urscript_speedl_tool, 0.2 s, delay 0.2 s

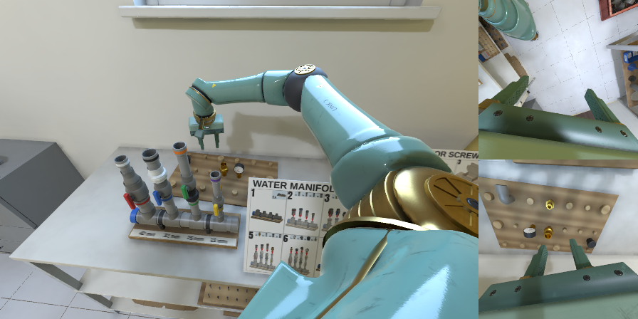R -110 410 572, -1 98 18, -99 2 -16, 44. L -522 112 -386, 0 100 0, -70 0 -72, 110. Base. Head -46 40. Camera 641, 0 64 77, 100 0 0

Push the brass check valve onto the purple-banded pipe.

speedl(in_tool([-0.055, -0.074, 0.203, 0.03, -0.11, 0.16]), a=5) # right
rq_move(153) # right
speedl(in_tool([0.000, 0.000, 0.000, 0.00, 0.00, 0.00]), a=5) # left
rq_move(0) # left
set_base([0.000, 0.000, 0.00])
set_head([0.00, 0.00])
